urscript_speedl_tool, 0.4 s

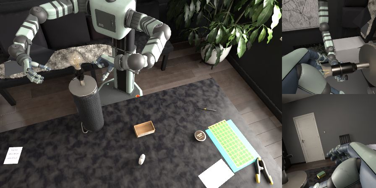R -414 718 622, 93 35 -15, -5 -26 -96, 70, tips 13 -2 105, 18 80 106, 3 80 105, -11 81 102. L -150 651 596, -69 67 -26, 52 23 -82, 60, tips 12 10 103, 13 -88 104, 5 -36 62, -8 -34 55. Camera 1200, 5 81 59, 100 -7 0

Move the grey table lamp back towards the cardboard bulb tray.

speedl(in_tool([0.000, 0.000, 0.000, 0.00, 0.00, 0.00]), a=5) # right
rq_move(32) # right
set_thumb([0.000, 0.000, 0.000]) # right
set_index([0.000, 0.000, 0.000]) # right
set_middle([0.000, 0.000, 0.000]) # right
set_ring([0.000, 0.000, 0.000]) # right
speedl(in_tool([0.007, 0.014, 0.032, 0.11, 0.50, -0.89]), a=5) # left
rq_move(66) # left
set_thumb([0.000, 0.000, 0.000]) # left
set_index([0.000, 0.000, 0.000]) # left
set_middle([0.000, 0.000, 0.000]) # left
set_ring([0.000, 0.000, 0.000]) # left
